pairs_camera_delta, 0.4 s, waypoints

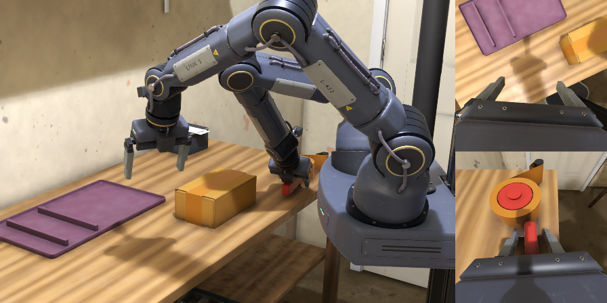R 198 84 1914, 26 46 85, 92 14 -36, 55. L -157 37 1423, -18 79 58, 89 -13 44, 110. Base. Camera 691, 2 -95 -31

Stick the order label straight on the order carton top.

R: position x=-25 y=-73 z=-24 rotation rx=+2.5 ry=-4.3 rz=-5.4 grip=-15 | L: position x=-1 y=+0 z=+0
